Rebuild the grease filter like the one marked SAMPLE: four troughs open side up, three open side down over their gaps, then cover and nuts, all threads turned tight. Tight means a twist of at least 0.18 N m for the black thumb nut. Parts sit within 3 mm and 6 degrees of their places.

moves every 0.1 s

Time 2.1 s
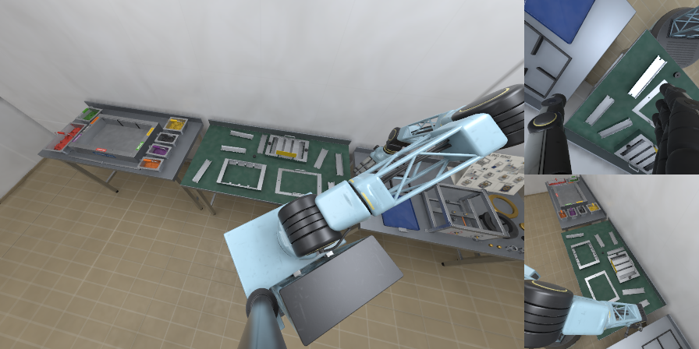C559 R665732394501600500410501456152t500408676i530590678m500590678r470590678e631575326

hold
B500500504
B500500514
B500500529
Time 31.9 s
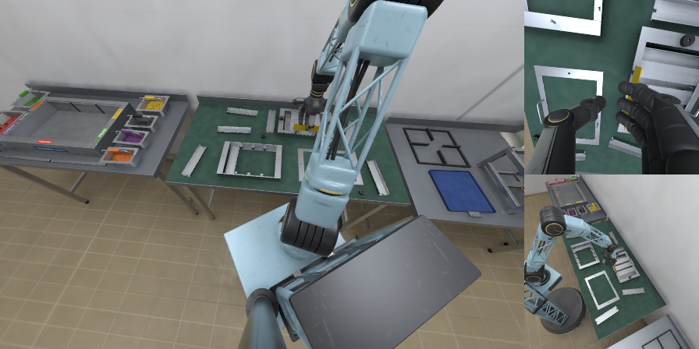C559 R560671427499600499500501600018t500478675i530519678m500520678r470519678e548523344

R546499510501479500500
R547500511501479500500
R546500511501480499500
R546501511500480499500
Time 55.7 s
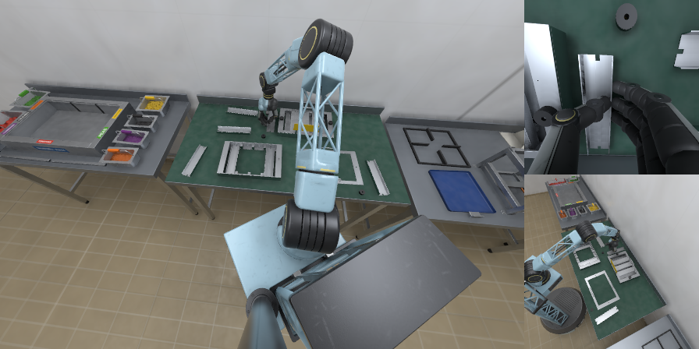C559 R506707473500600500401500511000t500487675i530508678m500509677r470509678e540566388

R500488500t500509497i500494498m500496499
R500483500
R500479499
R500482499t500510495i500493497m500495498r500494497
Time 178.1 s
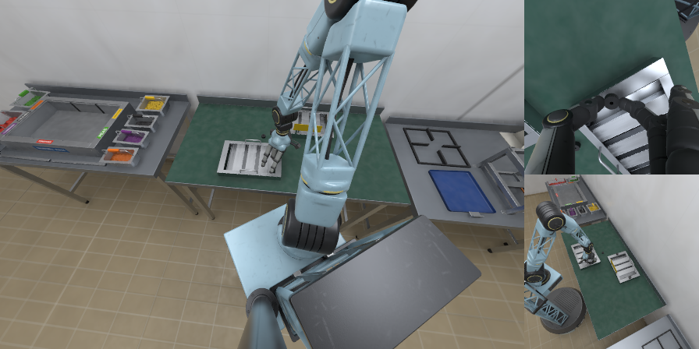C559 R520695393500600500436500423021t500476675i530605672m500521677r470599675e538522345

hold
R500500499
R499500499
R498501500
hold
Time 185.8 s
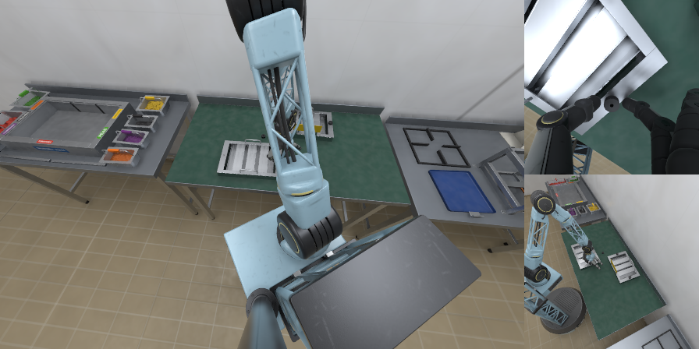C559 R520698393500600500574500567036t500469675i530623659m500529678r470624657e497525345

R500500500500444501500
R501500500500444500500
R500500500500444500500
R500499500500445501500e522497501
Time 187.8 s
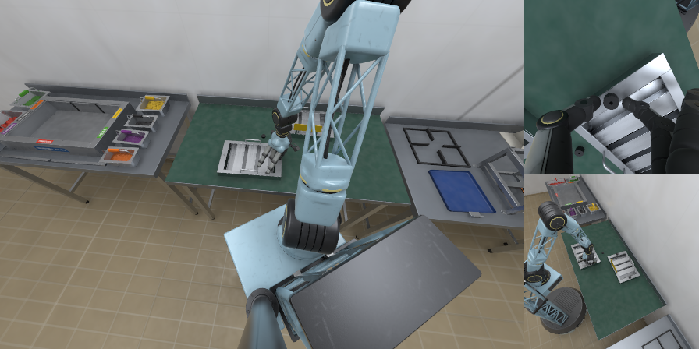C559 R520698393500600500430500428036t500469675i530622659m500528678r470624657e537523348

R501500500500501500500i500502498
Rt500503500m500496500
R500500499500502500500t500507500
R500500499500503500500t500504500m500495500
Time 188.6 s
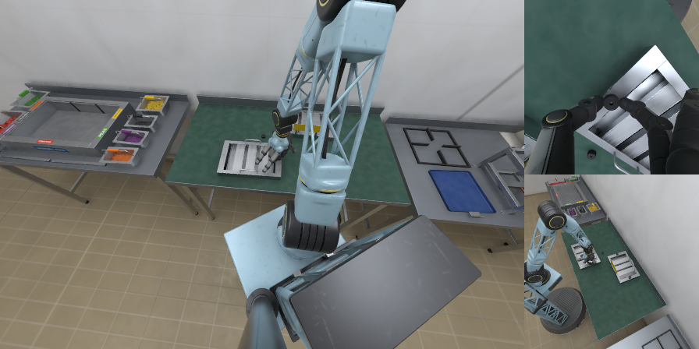C559 R520698393500600500419500441024t500475676i530621660m500522678r470624657e533523347

R499500500499557500500t500506498i500500499m500489496r500495505
R500500499499559500500t500511496i500496503m500482493r500493506
R500500499499559499500t500513495i500493506m500482493r500493506
R500499499500559499500t500514495i500494505m500481493r500490508
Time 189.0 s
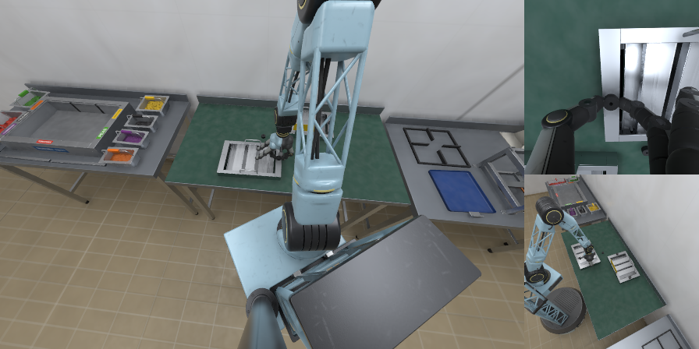C559 R520698393499600500403499525021t500475675i530614666m500520677r470616664e524522347

R499499499500559499500i500495503r500494505
R499500499500559500500i500496503m500482493r500495503
R498500499499559500500i500498501r500497502
R498499499499559500500r500496502
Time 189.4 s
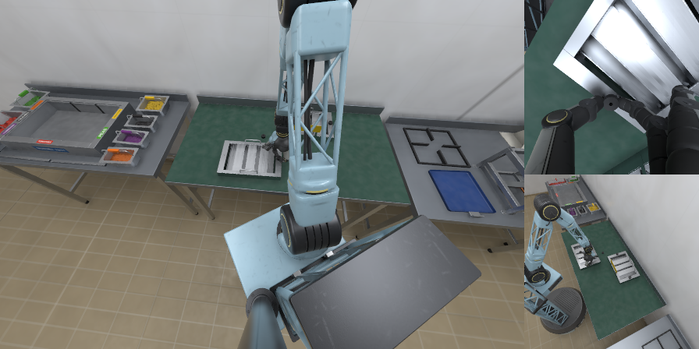C559 R520698393500600500453500588021t500476675i530608671m500520677r470609669e515523346

R498500499499559500500r500495503
R498500499500558499500i500497502e470504497
R498500499500558499500i500495503r500495503
R497499499500559500500
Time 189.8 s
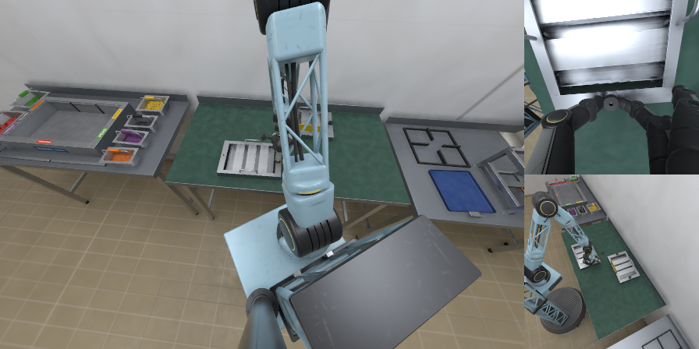C559 R520698393500600500522500598021t500476675i530607671m500520677r470604672e504524345

R498500500499559500500
R498500500499559500500t500512496i500498501m500481493r500498501
R498500500499558499500e466509497
R499500500500557500500i500498501
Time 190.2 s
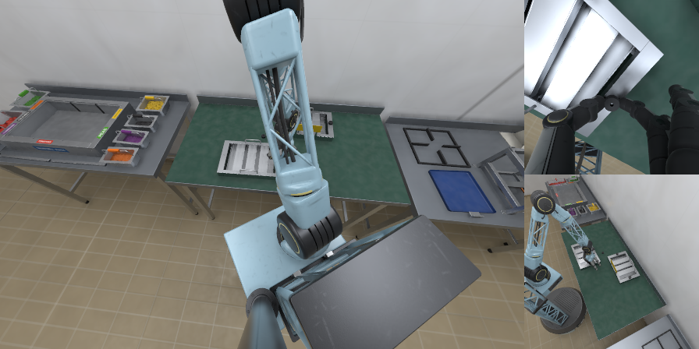C559 R520698393500600500591500541021t500477675i530602673m500521678r470601674e493526345

R499500500500555500500
R499500500500554500500e469511497
R499500500499553500500i500498501m500480492r500499500
R499500500499552500500
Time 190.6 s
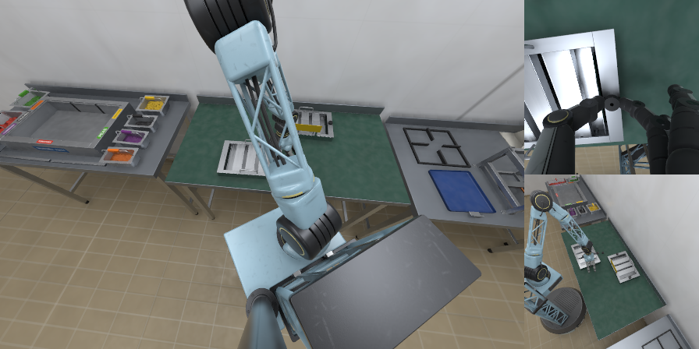C559 R520698393500600500594500467021t500477675i530601674m500521678r470600674e481531344

R499500500499551500500i500498501r500498501
R499500500500551499500m500479492r500497501
R499500500500551499500
R499500500500550500500e471516498
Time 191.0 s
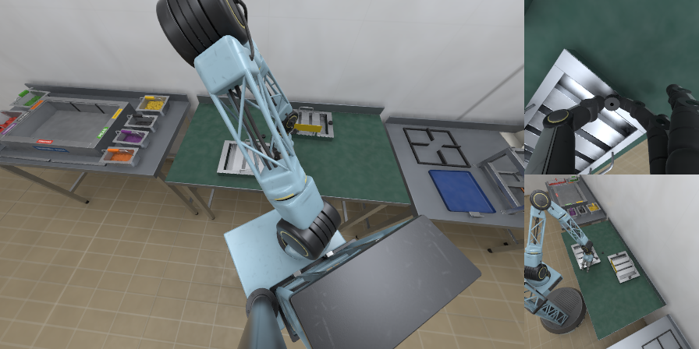C559 R520698393500600500549500413021t500477675i530600675m500521678r470597676e470536343

R499500500500549500500i500499500r500498501
R499500500499548500500
R499500500499548500500i500498500
R499500500500542500500i500497501
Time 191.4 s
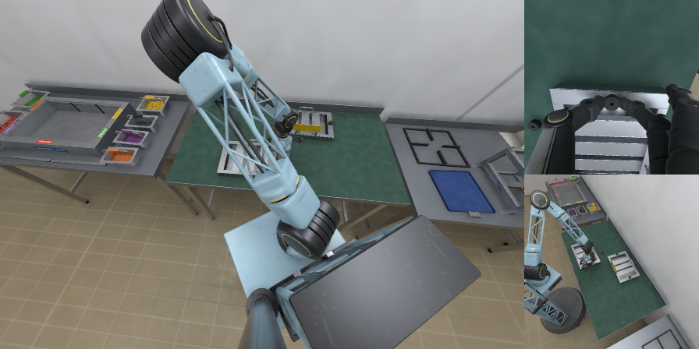C559 R520698393500600500492500400021t500477675i530598675m500521678r470595676e460543343

R499500500500525500500
hold
hold
R499500500500499500500
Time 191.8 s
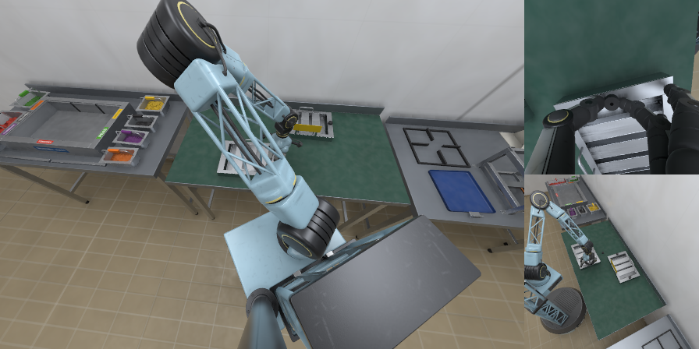C559 R520698393500600500462500408021t500477675i530596676m500521678r470595676e457545342

Rt500510496i500499501m500482493
R499500500500498500500t500505498i500499500m500492497
R499500500500497500500t500499500i500500499m500500501
R499500501500495500500i500501500m500501500
R499500501500493500500i500501500
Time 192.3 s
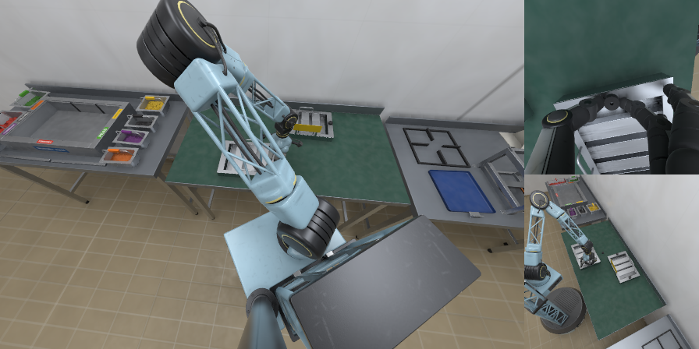C559 R520698393500600500464500407024t500476675i530595676m500523679r470595676e458545342

R500501500500488500500t500499500m500500499e503499501
R500500499500483500500t500498500m500501500
R500500499500473500500t500494500i500505497m500505500r500505497
R500500500500462500500t500493500i500517491m500506500r500517491
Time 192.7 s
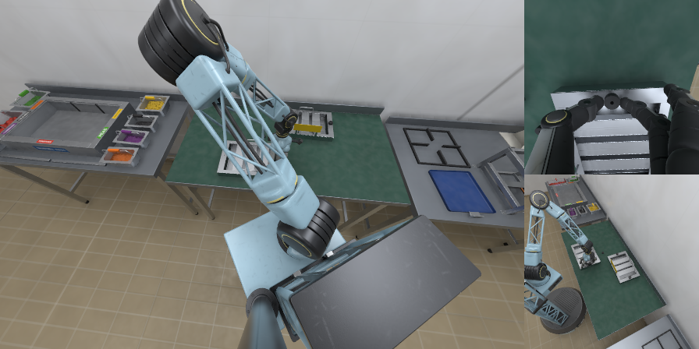C559 R520698393500600500487500401028t500474676i530597675m500525678r470596676e460543342

R502500500500454500500t500496500i500519489r500517491
R500500500500451501500i500517489r500516490
R500500500500450501500i500512491m500501500r500512491e525486503
R500500500500449500500i500509492r500511491
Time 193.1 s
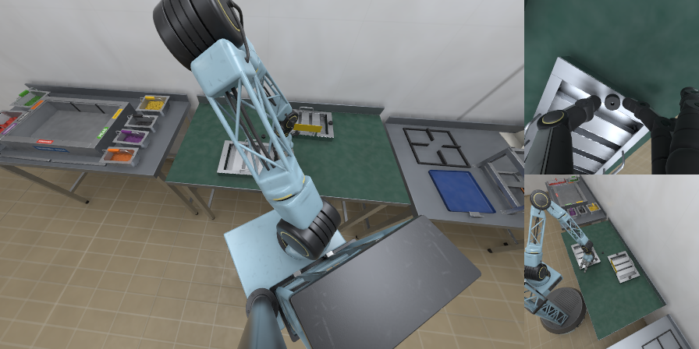C559 R520698393499600500551500414036t500470675i530618663m500529678r470616664e470536343

R500500500501449500500i500506495r500508493
R499500500501448500500i500503497
R501499500500448500500i500505496m500499500r500503498
R500500499500448500500i500503497
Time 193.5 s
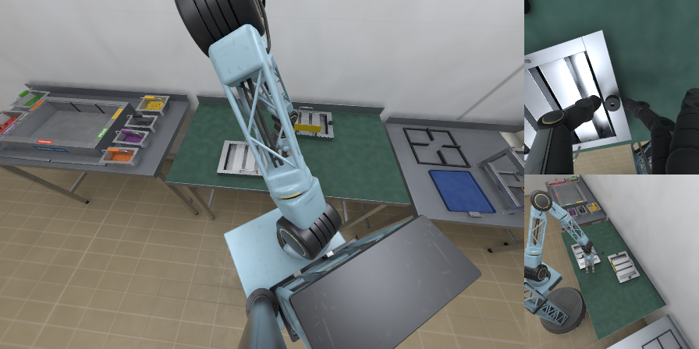C559 R519698393500600500595500469036t500470676i530623659m500529678r470624657e481531344

R500500500500447501500
R500500500500446501500
R500499500500444500500
R500499499500444500500
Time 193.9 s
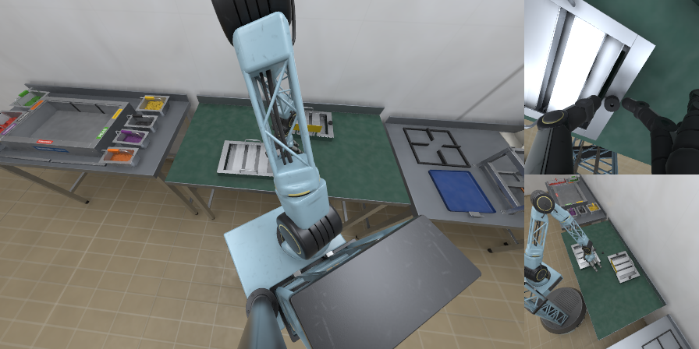C559 R520698393500600500590500543035t500470676i530625657m500528678r470625657e493527345

R500499499500443501500
R501500500500443501500
R500500500500443501500e525495502
R500500500500444500500
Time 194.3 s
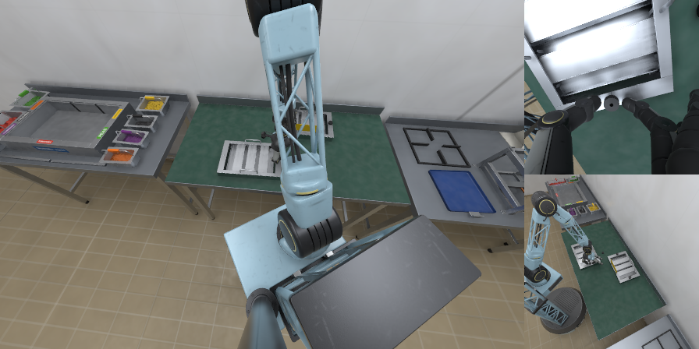C559 R520698393500600500532500595035t500470676i530625657m500528678r470625657e503524345

R500500500500444500500
R500500500501443501500
R500500500500443501500
R501499500500443501500
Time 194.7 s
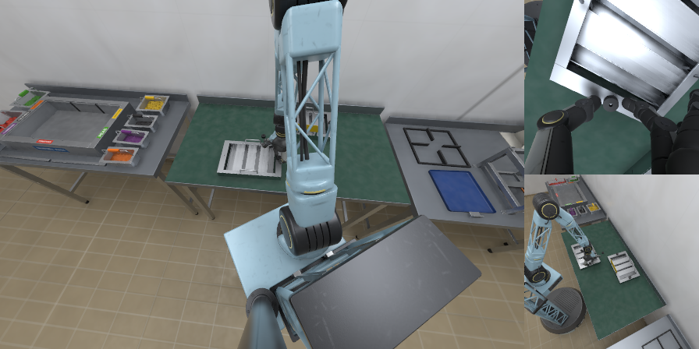C559 R520698393500600500455500589035t500470676i530625657m500528678r470625657e513523346

R500500500500444500500
R501500500500444500500
R500500500500443501500
R500499500500443501500
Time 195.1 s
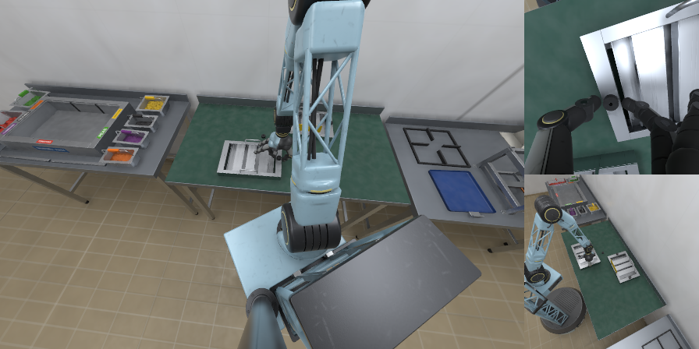C559 R520698393500600500405500530035t500470676i530625657m500528678r470625657e523522347

R501499500500444501500e521500501
R500500500500444500500
R500500500500443500500
R500500500501455500500
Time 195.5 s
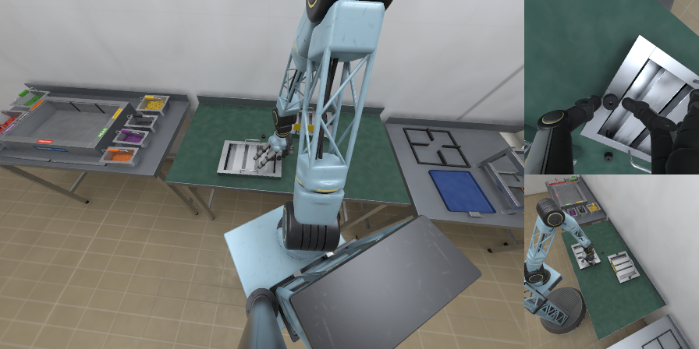C559 R520698393500600500412500453035t500470676i530625657m500528678r470625657e531522347

R501500500500477501500
R499500500500494501500
R500500500500500500500
hold
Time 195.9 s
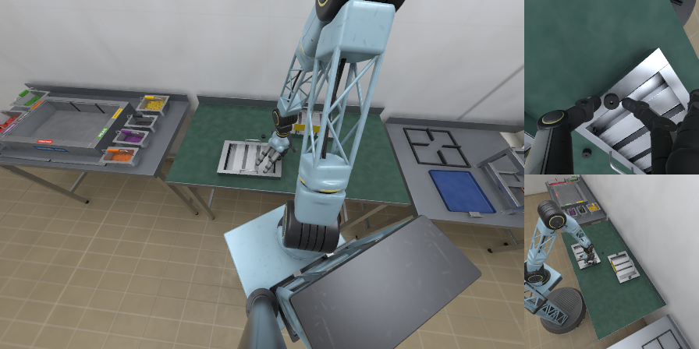C559 R520698393500600500423500436035t500470676i530625657m500528678r470625657e534523347

hold
R500500500500501500500t500501500m500499500
Rt500504500m500495500
R499500500500502500500
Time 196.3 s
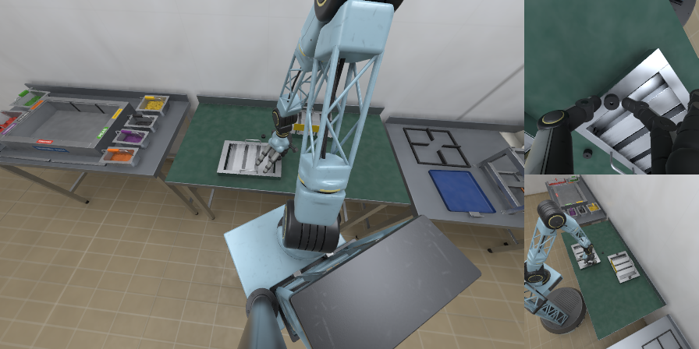C559 R520697393500600500423500436033t500471675i530625657m500527678r470625657e534523347

R499500500500503500500t500504500m500495500
R500500500500508500500t500504500m500495500
R500500500500516500500t500504500
R500500500500532500500t500504500m500500501
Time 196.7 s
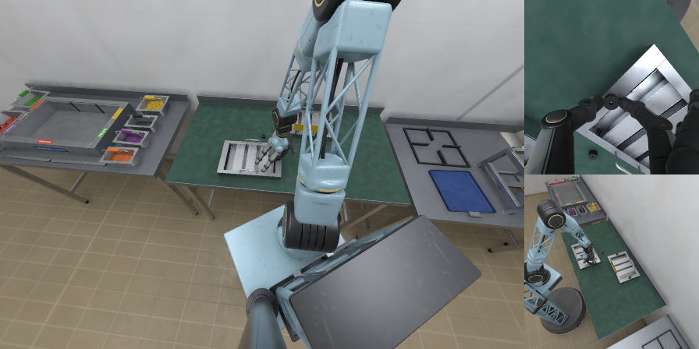C559 R520698393500600500416500446024t500475676i530625657m500522678r470625657e532523347

R500500500500547500500t500503499i500498502m500493498r500498501
R500500500500556500500t500508497i500493506m500485494r500495504
R500500499499558500500t500512495i500493506m500479491r500493506
R500500499499558500500i500492506r500492506
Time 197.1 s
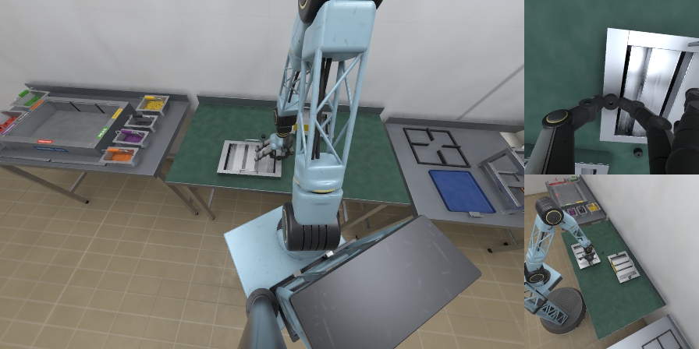C559 R520698393500600501400500504021t500476675i530621660m500520678r470621660e525522347

R500500499499558500500t500513496i500492506r500492506
R499499499500558499500i500492506r500492506
R498499499500558499500i500492505r500492505
R498500499500558499500i500492505r500492505e471502498
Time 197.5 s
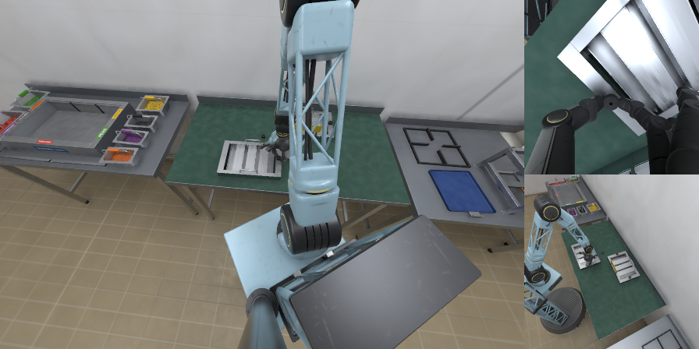C559 R520698393500600500442500581021t500476675i530610668m500520677r470610668e516522346

R498500499500558500500i500492505r500492505
R498500499500558500500i500492505r500492505
R498500499499558500500i500492504r500492504
R498500500499558500500
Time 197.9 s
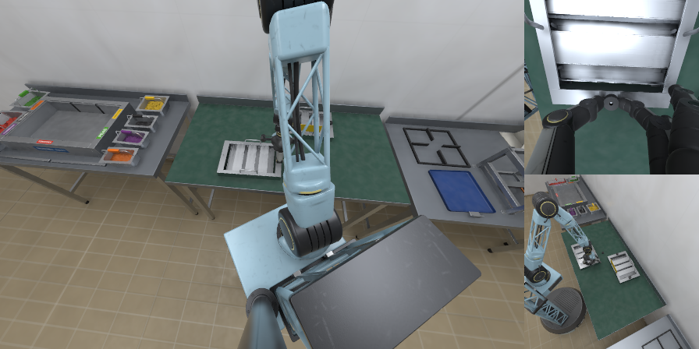C559 R520698393500600500519500598021t500476675i530601674m500520677r470600674e506524346

R497500500500558500500i500496502r500495502e469506497
R498500500500558500500i500496502r500496502
R497500500500557500500
R498500501499557500500
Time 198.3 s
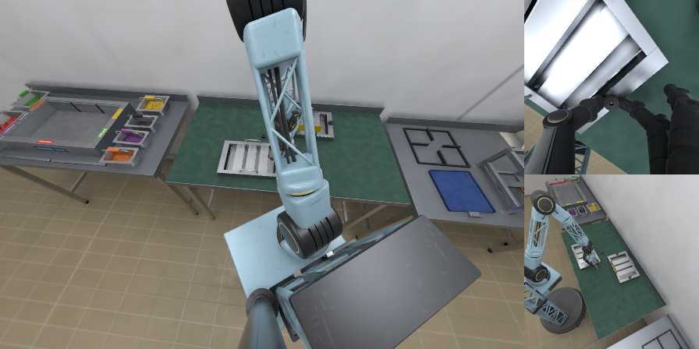C559 R520698393499600500584500554021t500477675i530595676m500521678r470595676e495526345

R498500501499556499500
R498500501499554499500
R499500501500553499500
R499500502500553500500
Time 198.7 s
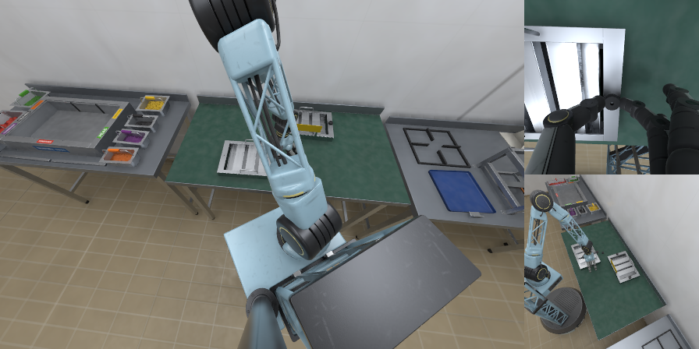C559 R520698393500600500598500480021t500477675i530595677m500521678r470594677e483530344

R499500502500553500500e469514497
R499500501500552500500
R500500501500551500500
R500500501500550500500
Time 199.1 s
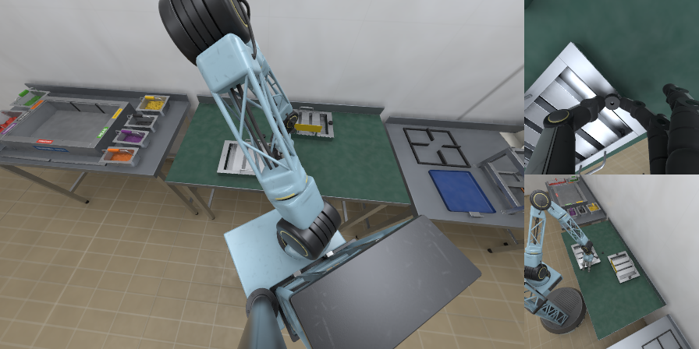C559 R520698393500600500560501420021t500478675i530595677m500522678r470594677e472535343

R500500501499549500500m500478492
R500500501499549499500e471519498
R500500501499549499500
R500500501500548500500
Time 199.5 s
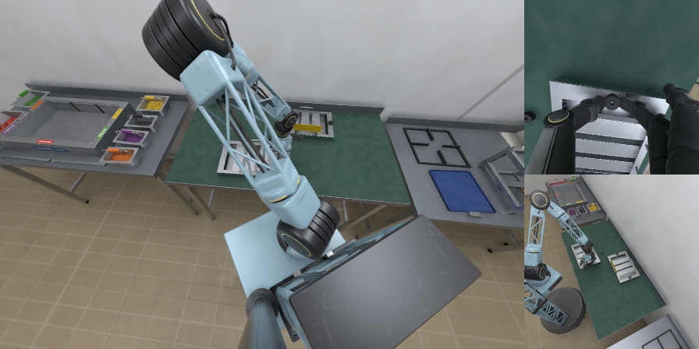C559 R520697393500600500495500400021t500478675i530595677m500522678r470594677e461542342

R500500500500540500500e481515499
R500500500500522500500
hold
hold
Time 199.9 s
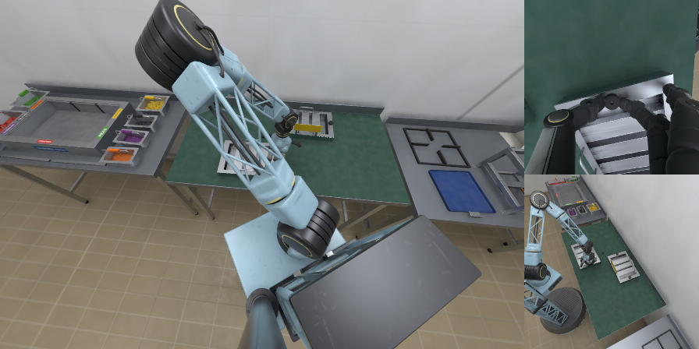C559 R520698393500600500460500408021t500478675i530595677m500521678r470594677e456546342

R500500500500498500500t500509497m500482494
R499500500500497500500t500503499m500493498
R499500500500495500500t500499500m500500499
R499500500500492500500m500501500
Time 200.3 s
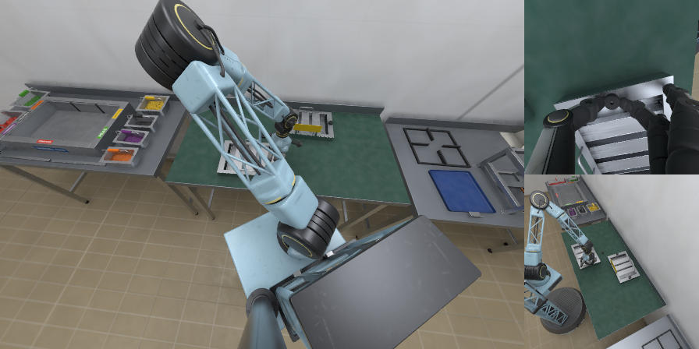C559 R520698393500600501463500407023t500477676i530595677m500522678r470594677e456546342

R499500500500486500500t500499500
R500500500500480500500m500501500
R501500500500469500500t500497500m500502500
R501500500500459500500t500494500i500509496m500506500r500509496
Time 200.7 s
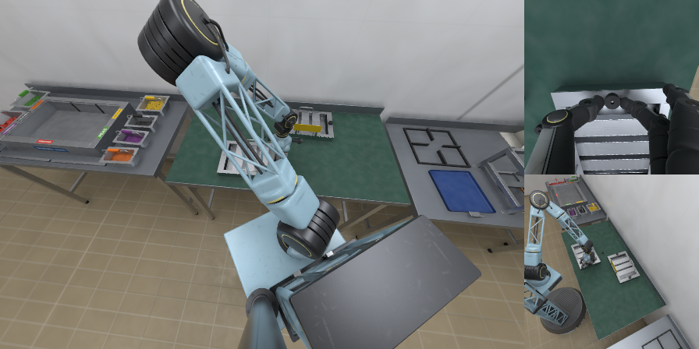C559 R519698393500600500489500401026t500475676i530595677m500524678r470594677e460543342

R501500499500452500500t500492500i500517491m500506500r500517491e522486503
R500500500500451501500t500495500i500518489m500505500r500523486
R499500499500451500500i500514491m500502500r500519487
R500500500500451500500i500512491
